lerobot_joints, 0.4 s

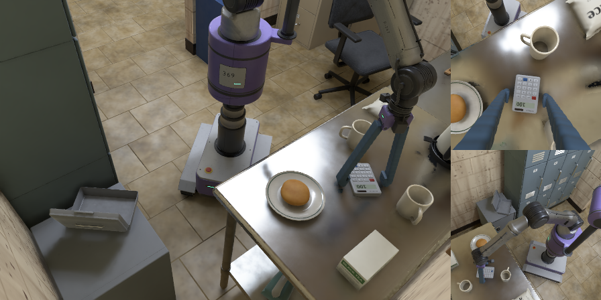R joints -44 48 82 -2 47 31, 635 570 354, 5 2 -100, -24 97 0, 127. Torso joints 193. Camera 1485 209 1333, -66 -10 -75, -21 98 5
{"j1.pos": -44.0, "j2.pos": 48.0, "j3.pos": 82.4, "j4.pos": -2.0, "j5.pos": 46.8, "j6.pos": 31.3, "grip.pos": 67, "t1.pos": 193.4}

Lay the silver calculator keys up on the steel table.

{"j1.pos": -44.0, "j2.pos": 46.4, "j3.pos": 81.8, "j4.pos": -1.9, "j5.pos": 49.0, "j6.pos": 31.2, "grip.pos": 67, "t1.pos": 193.4}
